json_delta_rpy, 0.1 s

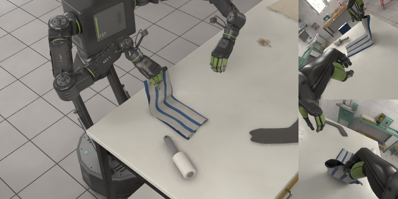R 420 17 164, 1 32 -95, 99 15 6, 0, tips 15 35 125, 21 50 125, 2 50 126, -12 47 120, -28 86 110. L 521 268 151, 4 -10 -99, -26 96 -10, 15, tips 15 -32 125, 21 -62 126, 4 -62 126, -12 -63 122, -28 -65 109. Camera 1570 -860 1421, -59 42 -69, 62 78 -6

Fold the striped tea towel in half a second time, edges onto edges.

{"right": {"position": {"x": 11.7, "y": 2.2, "z": -7.3}, "rotation": {"roll": -0.2, "pitch": 2.4, "yaw": 0.4}}, "left": {"position": {"x": -2.7, "y": -8.2, "z": -5.2}, "rotation": {"roll": -1.5, "pitch": -0.4, "yaw": -0.5}}}
